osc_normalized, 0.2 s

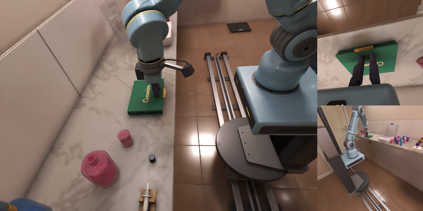R 506 206 925, 1 1 -100, -2 100 1, 14. Base. Camera 431 563 1261, 14 -66 -74, -99 -8 -12

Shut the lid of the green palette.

[0.000, 0.000, -0.002, 0.000, 0.000, 0.000, 0.62, 0.000, 0.000, 0.000]
